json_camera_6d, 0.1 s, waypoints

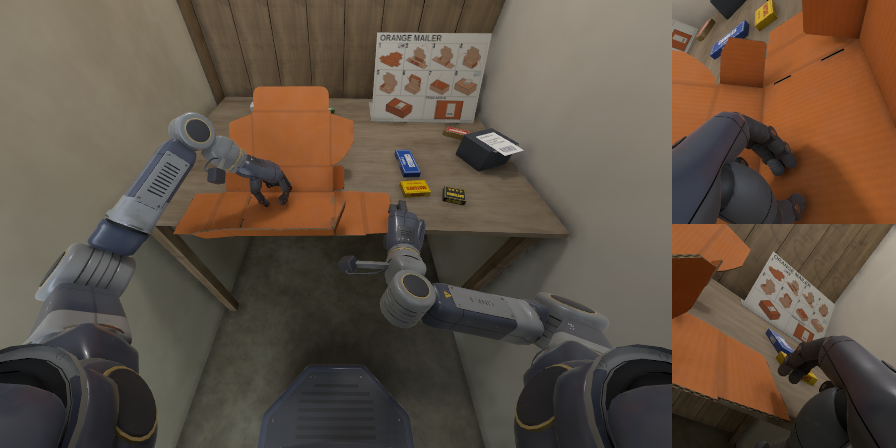R 138 10 558, 10 4 99, 19 -98 2, 67, tips 15 5 124, 23 88 125, 7 88 125, -10 40 66, -21 39 59. L -169 -64 612, 0 64 77, -94 27 -22, 25, tips 16 -27 124, 24 -66 125, 6 -67 125, -9 -41 65, -21 -40 59. Base. Head 0 50. Camera 443, 0 -64 -76
{"right": {"position": [0.138, 0.010, 0.558], "rotation": [-0.976, -0.192, 0.106, 0.195, -0.981, 0.018], "gripper": 0.067, "thumb": [0.015, 0.005, 0.124], "index": [0.023, 0.088, 0.125], "middle": [0.007, 0.088, 0.125], "ring": [-0.010, 0.040, 0.066], "little": [-0.021, 0.039, 0.059]}, "left": {"position": [-0.169, -0.064, 0.612], "rotation": [0.344, 0.720, -0.603, -0.939, 0.266, -0.219], "gripper": 0.025, "thumb": [0.016, -0.027, 0.124], "index": [0.024, -0.066, 0.125], "middle": [0.006, -0.067, 0.125], "ring": [-0.009, -0.041, 0.065], "little": [-0.021, -0.040, 0.059]}, "base": [0.000, 0.000, 0.000], "head": [0.001, 0.870]}

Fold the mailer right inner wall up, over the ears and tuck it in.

{"right": {"position": [0.136, -0.036, 0.547], "rotation": [-0.981, -0.171, 0.090, 0.176, -0.983, 0.043], "gripper": 0.067, "thumb": [0.015, 0.005, 0.124], "index": [0.023, 0.088, 0.125], "middle": [0.007, 0.088, 0.125], "ring": [-0.010, 0.040, 0.066], "little": [-0.021, 0.039, 0.059]}, "left": {"position": [-0.170, -0.057, 0.619], "rotation": [0.353, 0.716, -0.602, -0.936, 0.272, -0.225], "gripper": 0.027, "thumb": [0.015, -0.026, 0.124], "index": [0.024, -0.068, 0.125], "middle": [0.006, -0.068, 0.125], "ring": [-0.009, -0.041, 0.065], "little": [-0.021, -0.040, 0.058]}, "base": [0.000, 0.000, 0.000], "head": [0.012, 0.864]}
